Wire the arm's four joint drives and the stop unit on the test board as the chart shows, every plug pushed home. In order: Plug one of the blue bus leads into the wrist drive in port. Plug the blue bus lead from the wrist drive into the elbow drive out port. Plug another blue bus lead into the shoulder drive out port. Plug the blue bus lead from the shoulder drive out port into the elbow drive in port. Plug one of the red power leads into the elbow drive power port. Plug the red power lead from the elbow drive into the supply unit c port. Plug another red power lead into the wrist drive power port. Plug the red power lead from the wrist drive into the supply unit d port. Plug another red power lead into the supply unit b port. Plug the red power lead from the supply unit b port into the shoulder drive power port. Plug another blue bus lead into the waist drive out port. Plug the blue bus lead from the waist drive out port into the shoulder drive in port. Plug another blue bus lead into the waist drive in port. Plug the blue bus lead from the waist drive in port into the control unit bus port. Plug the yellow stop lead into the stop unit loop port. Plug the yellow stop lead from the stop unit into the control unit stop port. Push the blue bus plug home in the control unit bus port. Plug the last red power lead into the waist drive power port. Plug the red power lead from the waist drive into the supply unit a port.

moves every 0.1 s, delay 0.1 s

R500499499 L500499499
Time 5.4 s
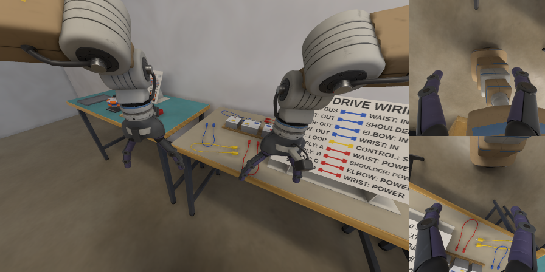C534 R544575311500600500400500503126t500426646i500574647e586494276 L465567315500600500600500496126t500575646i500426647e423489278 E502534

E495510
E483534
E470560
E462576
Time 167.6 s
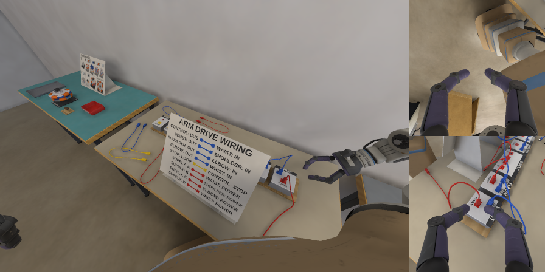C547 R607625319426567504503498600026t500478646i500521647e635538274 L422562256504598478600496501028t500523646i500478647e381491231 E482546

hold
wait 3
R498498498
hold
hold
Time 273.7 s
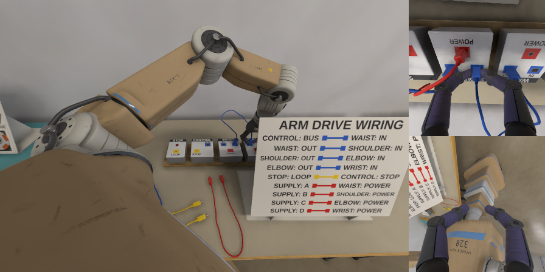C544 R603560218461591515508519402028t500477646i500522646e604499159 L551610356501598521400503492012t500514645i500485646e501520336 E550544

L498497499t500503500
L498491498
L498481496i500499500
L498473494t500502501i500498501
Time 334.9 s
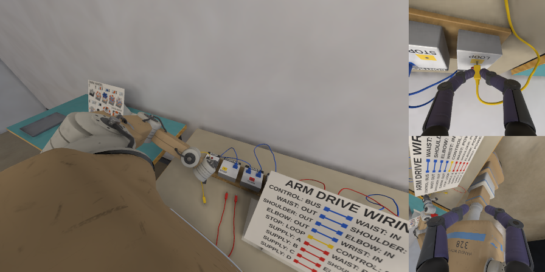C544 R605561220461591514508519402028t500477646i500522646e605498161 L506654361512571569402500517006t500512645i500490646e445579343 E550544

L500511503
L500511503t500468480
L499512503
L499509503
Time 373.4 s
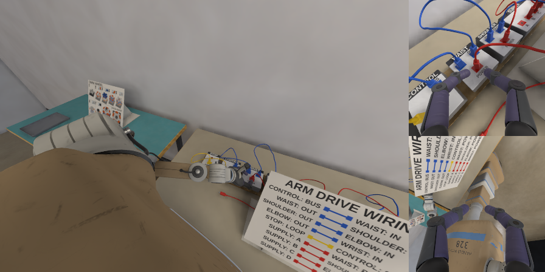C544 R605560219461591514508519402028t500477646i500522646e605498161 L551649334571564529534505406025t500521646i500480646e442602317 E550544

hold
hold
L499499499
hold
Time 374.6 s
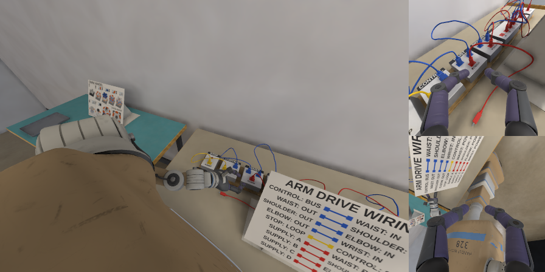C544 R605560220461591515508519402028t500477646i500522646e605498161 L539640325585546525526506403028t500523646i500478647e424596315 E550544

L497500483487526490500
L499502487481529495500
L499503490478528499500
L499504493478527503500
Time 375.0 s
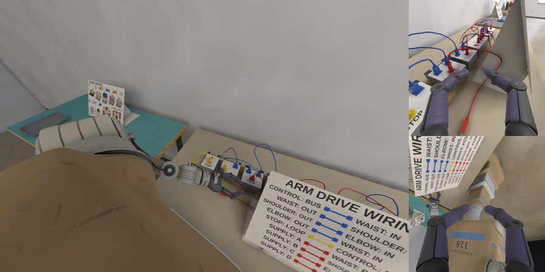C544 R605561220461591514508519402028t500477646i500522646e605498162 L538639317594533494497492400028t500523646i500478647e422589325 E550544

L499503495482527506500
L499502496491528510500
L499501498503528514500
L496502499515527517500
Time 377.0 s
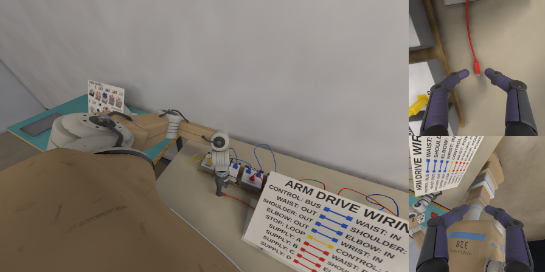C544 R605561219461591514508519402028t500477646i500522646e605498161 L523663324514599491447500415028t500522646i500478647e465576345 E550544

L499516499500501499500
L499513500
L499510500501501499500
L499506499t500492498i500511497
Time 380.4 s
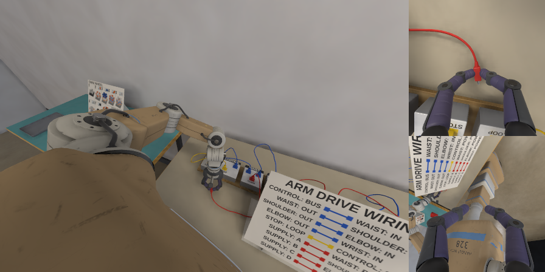C544 R605560219461591514508519402028t500477646i500522646e605498161 L509667329497599483402500521006t500512645i500490646e465571348 E550544

L502510511
L500508505t500470482i500542469
L499506501t500478489i500531481
L499502499500500500500t500492497i500512495
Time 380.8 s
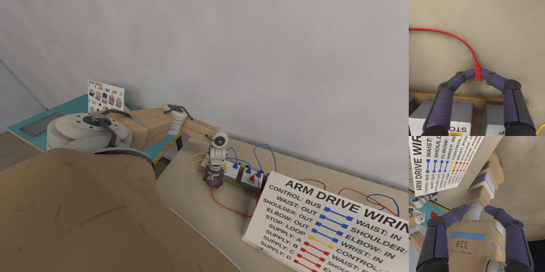C544 R605560219461591514508519402028t500477646i500522646e604498161 L510671333495599484404500529006t500513645i500490646e469572347 E550544

Lt500501500i500499500
Lt500503500i500497500
Lt500504500i500495500
Lt500508500i500490500
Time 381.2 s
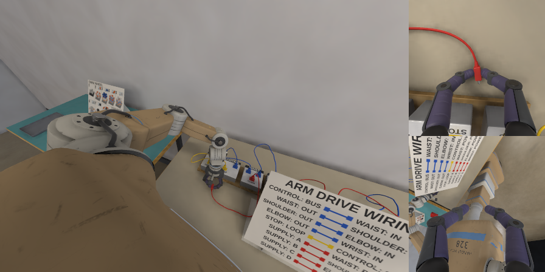C544 R605560219461591514508519402028t500477646i500522646e605498161 L510671333495599484404500529011t500515646i500488646e469572346 E550544

Lt500509500i500489500
Lt500509500i500489500
Lt500507500
L499498500t500499501i500497501
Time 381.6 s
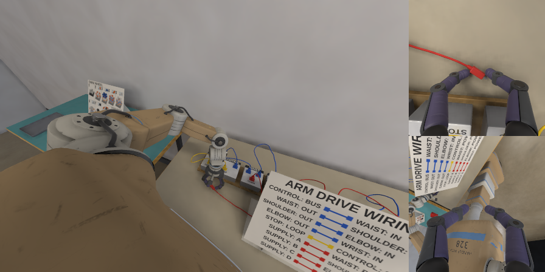C544 R605560219461591514508519402028t500477646i500522646e605498161 L510671333495599484404500529031t500525645i500477646e469572346 E550544

L499497500t500488497i500517495
L499494500t500474490i500536484
L499489500t500467482i500547470e502492503
L500484500t500473487i500539478
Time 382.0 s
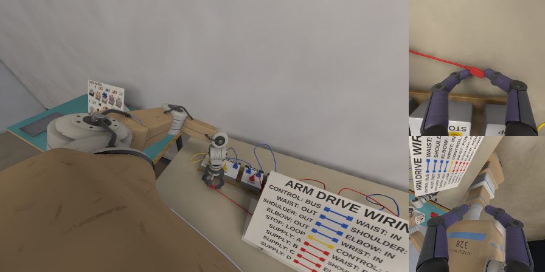C544 R605560219461591514508519402028t500477646i500522646e605498161 L510670334495599484404500529025t500522645i500480645e469572347 E550544

L500480500t500482493i500526488
L499479500t500491498i500513497
L500482501t500496500i500506500
L500489500t500499500i500503500
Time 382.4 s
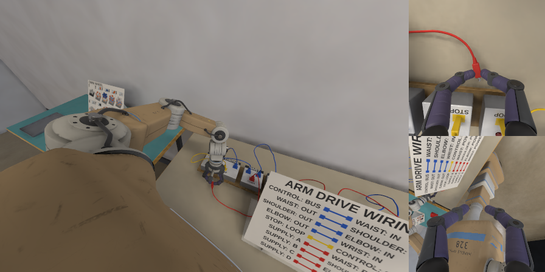C544 R605561219461591514508519402028t500477646i500522646e605498161 L510662334495599484404500529008t500514643i500490644e467567349 E550544

L499495500t500501500i500500499
Lt500502500i500498500
Lt500499501i500499501
Lt500499501i500499501
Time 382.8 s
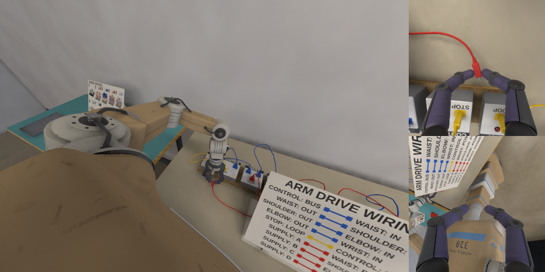C544 R605561219461591514508519402028t500477646i500522646e605498161 L510661334495599484404500529013t500517644i500488644e467566349 E550544

Lt500500501
hold
hold
Lt500503501i500495501
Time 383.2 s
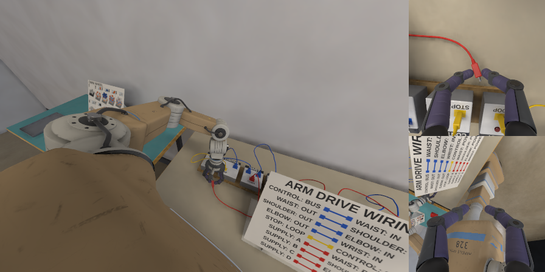C544 R605561219461591514508519402028t500477646i500522646e605498161 L510661334495599484404500529014t500517645i500487645e467566349 E550544

hold
Li500495501
Lt500503500i500495501
hold
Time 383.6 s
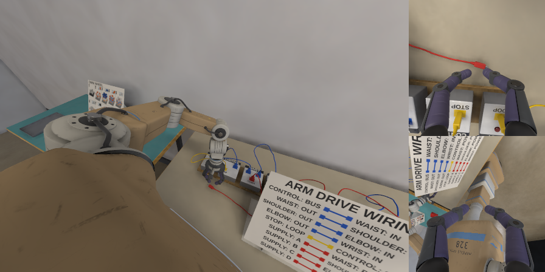C544 R605561219461591514508519402028t500477646i500522646e605498161 L510661334495599484404500529021t500519646i500482646e467566349 E550544

Lt500501500i500498500
L496493495499499499500t500504500i500495500
L491484489497498498500t500504500
L481485485489494495500
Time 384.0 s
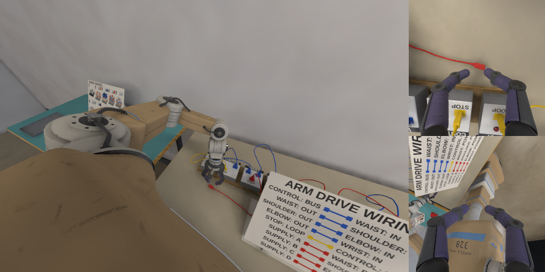C544 R605561219461591514508519402028t500477646i500522646e605498161 L509659333496598483404501528028t500523646i500478647e466566350 E550544

L471493485479488490500
L464500489474482486500
L461505496473479484500
L459507508476477485500
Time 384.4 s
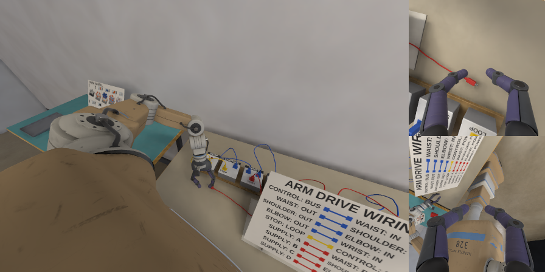C544 R605561219461591515508519402028t500477646i500522646e605498160 L499656327512591460402518510034t500525646i500475647e444564350 E550544

L456507519479474488500
L453502529483471489500
L451494536487470490500
L453488539491472491500
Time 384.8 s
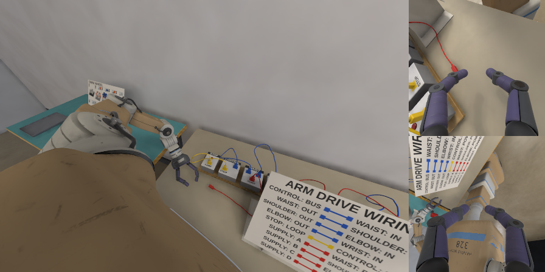C544 R605561219461591514508519402028t500477646i500522646e605498161 L483659333546570446411532466034t500525646i500475647e426563345 E550544

L460485537494474492500
L467484533495476493500
L472485529495478494500
L474486526495478495500
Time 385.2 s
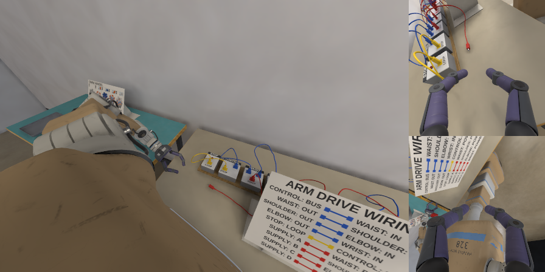C544 R605561220461591514508519402028t500477646i500522646e605498161 L465652351573558463438534430034t500525646i500475647e415560340 E550544

L474487524494476495500
L475490521495476495500
L476492518496476495500
L478493516496477496500
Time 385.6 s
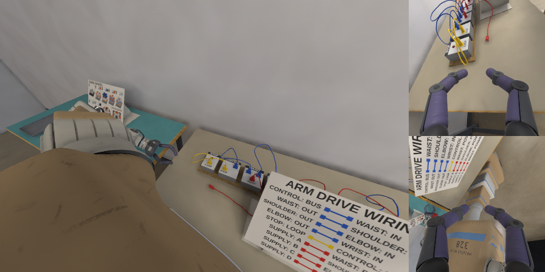C544 R605561220461591514508519402028t500477646i500522646e605498161 L456647361584551482462531413034t500525646i500475647e408562332 E550544

L482495513497480497500e490510483
L488497507499487498500
hold
hold
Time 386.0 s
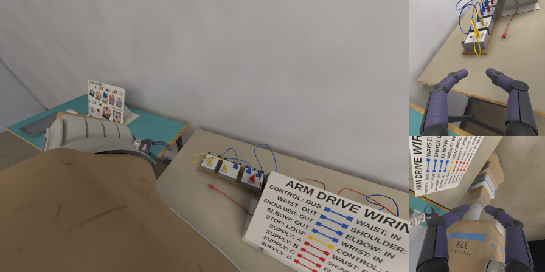C544 R606561220461591514508519402028t500477646i500522646e606498161 L449646368588548504489528405034t500525646i500475647e403565326 E550544

hold
hold
hold
L500498497
hold
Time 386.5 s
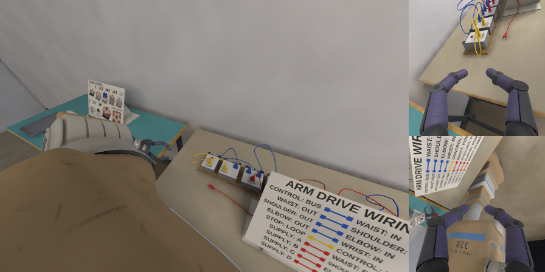C544 R606561220461591514508519402028t500477646i500522646e606498161 L449646368588547504490528405034t500525646i500475647e403566325 E550544

hold
hold
B501498500
B503493501
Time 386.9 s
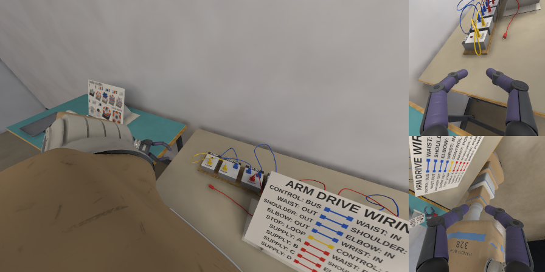C544 R606561220462591514508519402028t500477646i500522646e606498161 L449646368588547504490528405034t500525646i500475647e403566325 E550544

L501498498 B506485503
B510476504
B513468504
B516461506
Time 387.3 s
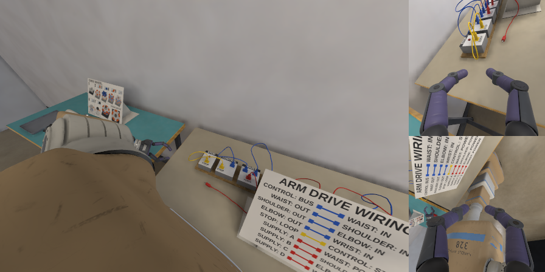C544 R606561219462591514508519402028t500477646i500522646e605498161 L450646367588547504490528405034t500525646i500475647e402565325 E550544

B519454507
B521449508
B523445508
B525441509
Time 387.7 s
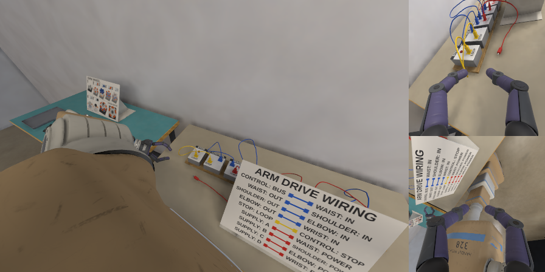C544 R606561219461591514508519402028t500477646i500522646e603498162 L450646367588547504490528405034t500525646i500475647e401565327 E550544

B527437510
B527436510
B527435510
B527435510
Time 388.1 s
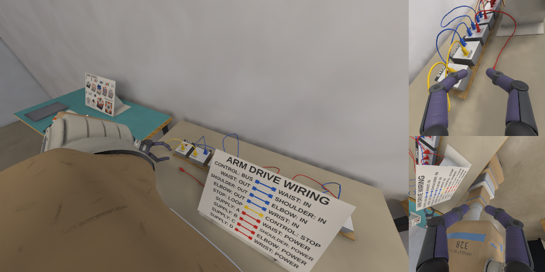C544 R606561220462591514508519402028t500477646i500522646e602498163 L449646367588547504490528405034t500525646i500475647e400565327 E550544

B526438509
B525440509
B523445508
B522449508
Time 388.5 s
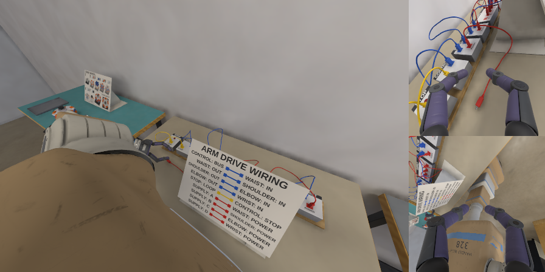C544 R605561220461591514508519402028t500477646i500522646e602498163 L449645368588547504490528405034t500525646i500475647e400566327 E550544

B520454507
B516461506
B513468505
B510475504
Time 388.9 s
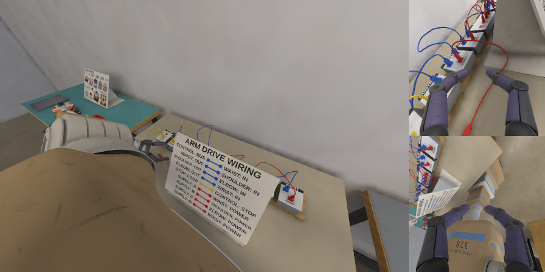C544 R605561220461591514508519402028t500477646i500522646e603498162 L449645368588547504490528405034t500525646i500475647e400566326 E550544

B507483502
B503492501
hold
hold
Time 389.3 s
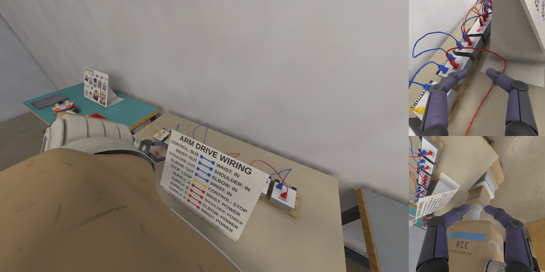C544 R605561220461591515508519402028t500477646i500522646e604498161 L448645368588547505490528405034t500525646i500475647e402566325 E550544

hold
hold
hold
hold
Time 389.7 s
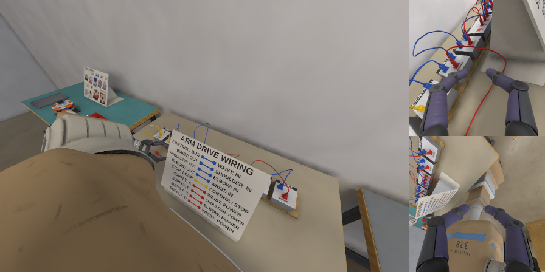C544 R606561220462591514508519402028t500477646i500522646e606498161 L449646368588547504490528405034t500525646i500475647e403566325 E550544

hold
hold
hold
L494499502500493498500
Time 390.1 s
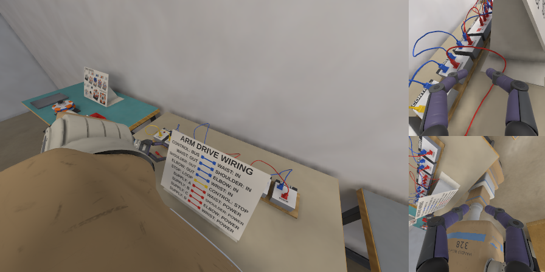C544 R606561220462591514508519402028t500477646i500522646e606498161 L449646368588547504490528405034t500525646i500475647e403566325 E550544

L487500506500485497500
L480502509501477495500
L476503511502471492500
L473506511502466490500
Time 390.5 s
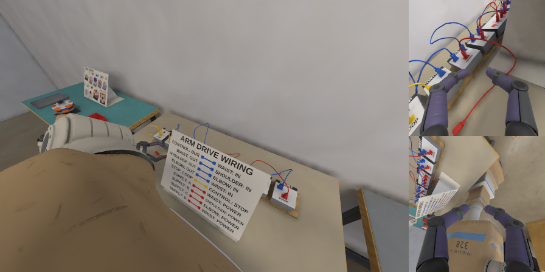C544 R606561220461591514508519402028t500477646i500522646e606498161 L443647372587542527516528405034t500525646i500475647e400569318 E550544

L474509511502463489500
L478510510500461489500
L482510510498461489500
L486509509496463490500
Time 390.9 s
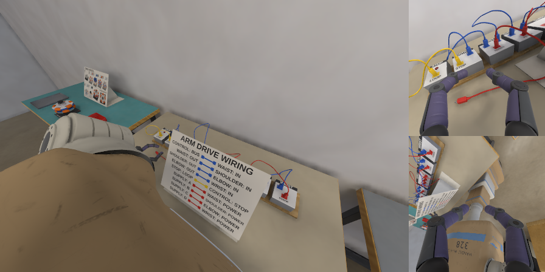C544 R606561220461591514508519402028t500477646i500522646e606498162 L433650378570531565561524424034t500525646i500475647e398579302 E550544

L489508509495464491500e504511479
L491507508495466493500e506511485
L492507508495467493500
L493507509495469494500
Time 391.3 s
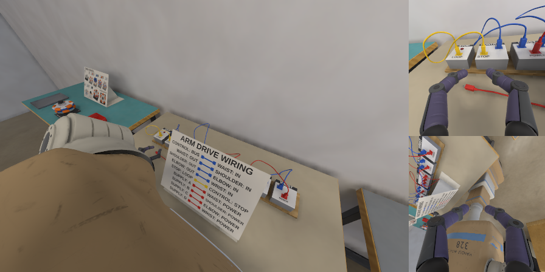C544 R606561220461591514508519402028t500477646i500522646e606498162 L426654383527529592595508470034t500525646i500475647e400585293 E550544

L494508509496473495500
L496512507497481497500
L498515506498488498500
L499510503499494499500
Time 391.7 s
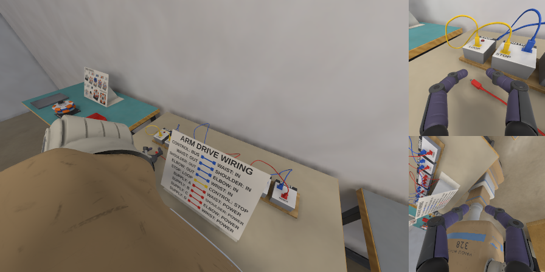C544 R606561220461591514508519402028t500477646i500522646e605498162 L423659387497534594600501503034t500525646i500475647e407593289 E550544

hold
hold
hold
hold
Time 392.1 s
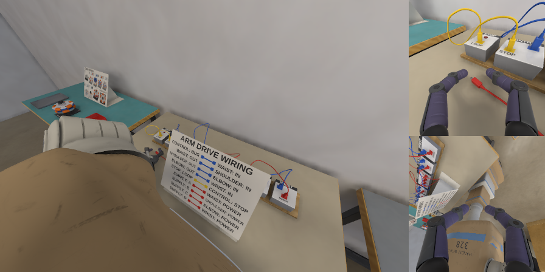C544 R606561220461591514508519402028t500477646i500522646e605498161 L422661388494534594600500507034t500525646i500475647e411596289 E550544

L500499500
L500503500
L499511502
L498516502
L499518503
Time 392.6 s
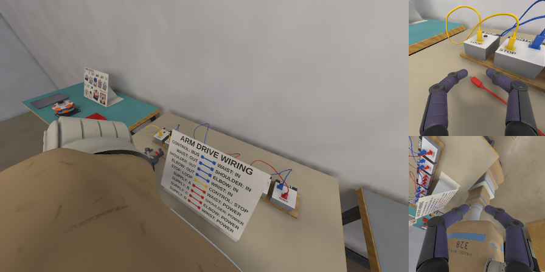C544 R606561220461591514508519402028t500477646i500522646e605498162 L422664388494534594600500506034t500525646i500475647e413597290 E550544

L499516502
L499513502
L499508501t500497499i500505499
L499505500t500488496i500518494
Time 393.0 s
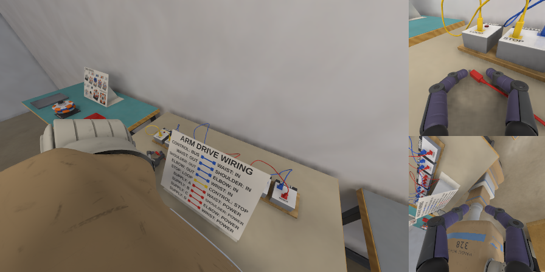C544 R606561220461591514508519402028t500477646i500522646e605498161 L422670389494534594600500506034t500525646i500475647e420602293 E550544

L499503500t500495500i500505500
Lt500498501i500502501
Lt500503502i500497502
Lt500487495i500520492
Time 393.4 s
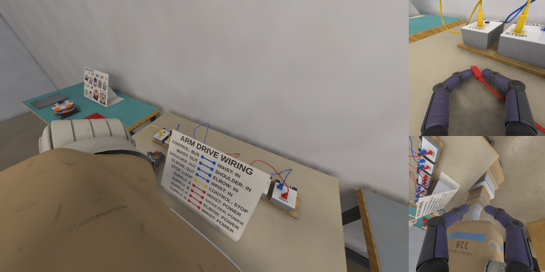C544 R605561220461591514508519402028t500477646i500522646e605498161 L422673390494534594600500506017t500518644i500485645e422603294 E550544

Lt500473487i500538478
Lt500497501i500498502
Lt500494498i500509497
Lt500481491i500527485
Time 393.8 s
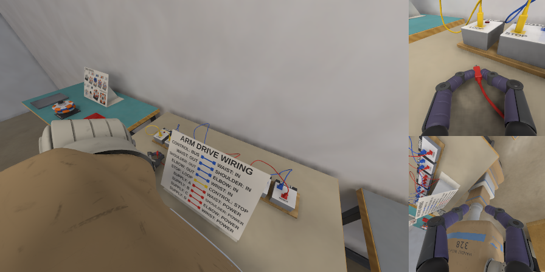C544 R606561220461591514508519402028t500477646i500522646e605498161 L422673390494534594600500506008t500514644i500490644e422603294 E550544

Lt500471482i500542469
Li500540470
Lt500471482i500541469
L499499500
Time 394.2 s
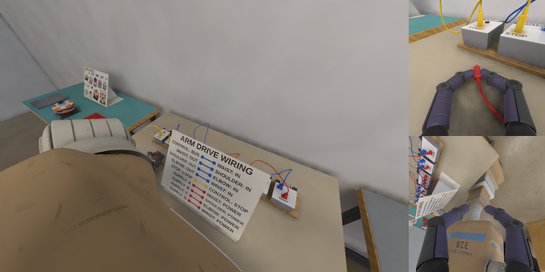C544 R606561220461591514508519402028t500477646i500522646e605498161 L422673390494534594600500506006t500513644i500490644e422603294 E550544

Lt500471483
L500499500
hold
hold
L499492497
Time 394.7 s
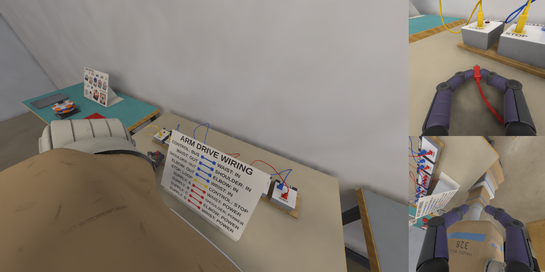C544 R606561220461591514508519402028t500477646i500522646e605498161 L422673390494534594600500506006t500512644i500490644e422603294 E550544

L500483495
L501471489503504501500e471483489
L503463483506509503500
L506461478510520507500
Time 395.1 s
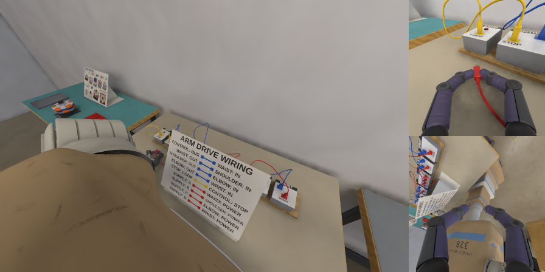C544 R605561220461591514508519402028t500477646i500522646e605498161 L422668389494534594600500506006t500512644i500490644e415599291 E550544

L511463477514531510500
L518469482513538508500
L523474489509541505500
L529478496505543502500
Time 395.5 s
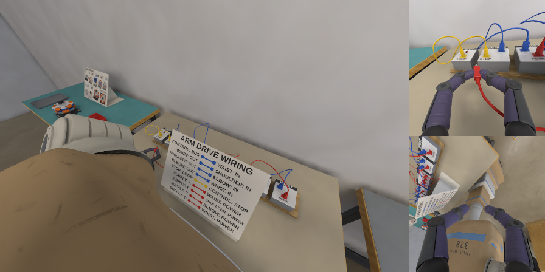C544 R606561220461591514508519402028t500477646i500522646e606498162 L427653380523521595596513474006t500512644i500490644e403588289 E550544

L535480501501543500500
L542480507499544500500
L548479511497543501500
L552478514497540503500
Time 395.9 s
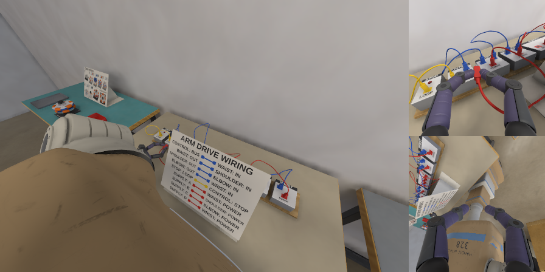C544 R606561220461591514508519402028t500477646i500522646e606498162 L445643379579517558556517419006t500512644i500490644e401582305 E550544

L554478515497537505500
L550480514497531508500t500472484i500542468
L544483512498524510500
L537486508499518511500
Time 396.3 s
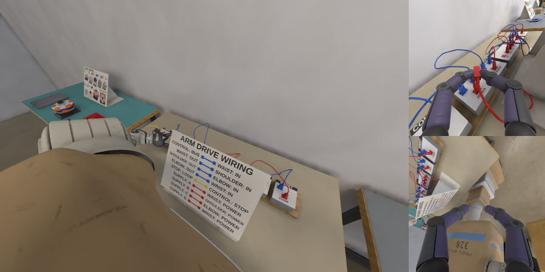C544 R606561220462591514508519402028t500477646i500522646e606498161 L466636383596523514511515402006t500512644i500490644e412575328 E550544

L531489504499514512500
L527492502499511512500
L525494501500509511500
L522495499500508511500
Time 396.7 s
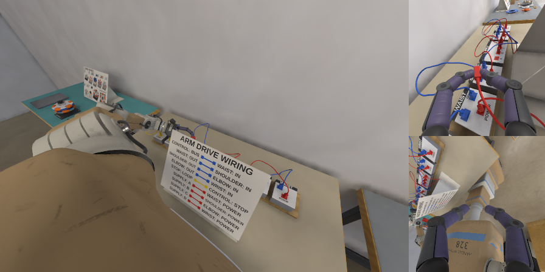C544 R605561219462591514508519402028t500477646i500522646e605498161 L483632386591539488482512402006t500512644i500490644e421565341 E550544

L521495498500507512500
L522495497501507512500
L524494495501508513500
L528493492502509516500
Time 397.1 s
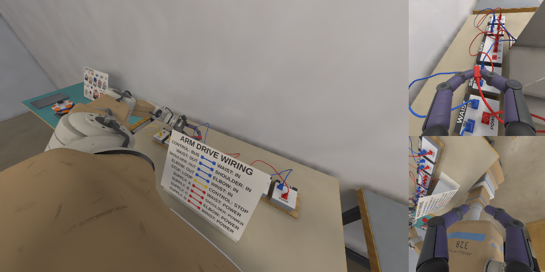C544 R605561219462591514508519402028t500477646i500522646e605498161 L492632386582553479470508405006t500512644i500490644e428558347 E550544

L531492490504510520500
L538490484507514526500e547468517
L542489478510516531500e559465513
L540491474514515534500e566468507
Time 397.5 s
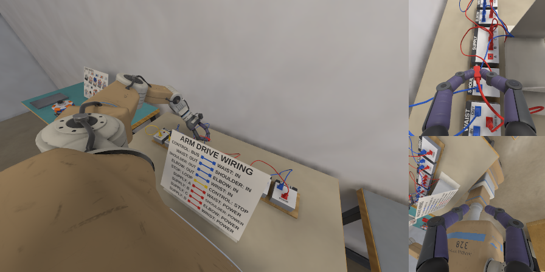C544 R605561219462591514508519402028t500477646i500522646e605498160 L505630381559575471454502411006t500512644i500490644e442547353 E550544

L534497468518513536500e572471499
L525506466521508536500e576482491
L517514467523504535500e583497481
L513521471522502530500e583510473
